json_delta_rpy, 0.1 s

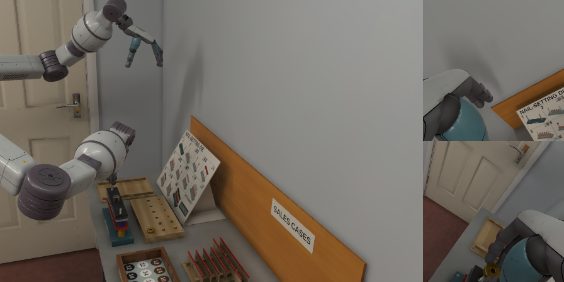R 591 -92 169, 0 0 -100, 9 100 0, 20, tips 21 38 153, 34 78 155, 9 77 154. L 800 131 587, 0 0 -100, -100 0 0, 119, tips 22 14 152, 30 -130 154, 6 -130 154. Base. Camera 236 -1608 888, 44 83 -34, 89 -45 5

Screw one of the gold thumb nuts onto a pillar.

{"right": {"position": {"x": -0.9, "y": -0.4, "z": -4.3}, "grip": 0.04}}
